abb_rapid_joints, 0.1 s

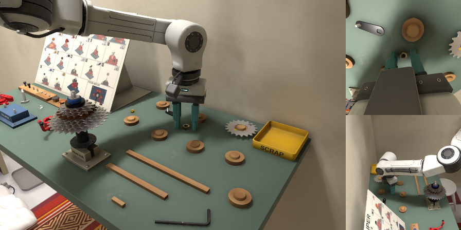R joints -56 61 96 69 -65 -75 -52, 830 123 16, 0 0 -100, 56 -83 0, 35. Torso joints 539. Base. Camera 363 -317 395, 60 63 -48, 71 -70 -2
MoveAbsJ [-56.0,61.4,96.3,68.9,-64.7,-75.1,-51.9], vmax, fine, tool0;
g_MoveTo 35.1;
Set_torso [539.3];
Set_base [0.0,0.0,0.0];

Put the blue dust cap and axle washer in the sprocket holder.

MoveAbsJ [-57.7,63.4,95.8,73.5,-65.6,-78.0,-51.8], vmax, fine, tool0;
g_MoveTo 42.1;
Set_base [0.1,0.0,0.0];
